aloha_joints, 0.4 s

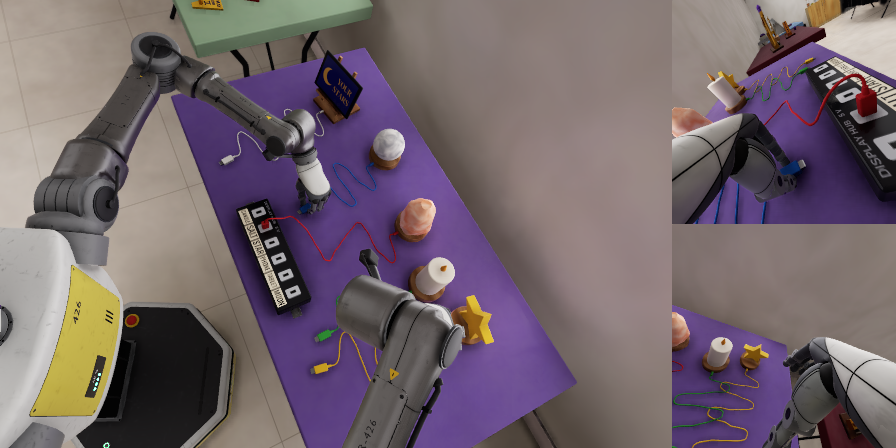R joints 105 37 -67 76 -106 87 -119, 674 25 334, 0 0 -100, 100 0 0, 104, tips 9 -10 133, 25 112 135, 7 113 135, -11 113 131. L joints 14 86 -24 116 103 -49 -26, 502 417 16, -8 -7 -99, -63 78 0, 5, tips 16 -35 134, 17 -64 136, 7 -47 78, -11 -43 69. Torso joints 596. Camera 459 -104 1030, 11 42 -90, 99 0 12
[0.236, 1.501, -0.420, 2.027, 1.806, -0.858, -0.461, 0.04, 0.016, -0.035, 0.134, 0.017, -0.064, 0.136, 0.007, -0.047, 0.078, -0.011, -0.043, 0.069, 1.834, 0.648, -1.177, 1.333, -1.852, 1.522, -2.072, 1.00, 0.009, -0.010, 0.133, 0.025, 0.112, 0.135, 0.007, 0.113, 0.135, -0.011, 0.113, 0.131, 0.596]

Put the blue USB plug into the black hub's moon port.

[0.406, 1.330, -0.446, 1.655, 2.144, -1.270, -0.539, 0.00, 0.017, -0.046, 0.131, 0.019, -0.050, 0.132, 0.007, -0.047, 0.073, -0.011, -0.043, 0.065, 1.835, 0.649, -1.176, 1.334, -1.851, 1.523, -2.072, 1.00, 0.009, -0.010, 0.133, 0.025, 0.112, 0.135, 0.007, 0.113, 0.135, -0.011, 0.113, 0.131, 0.595]
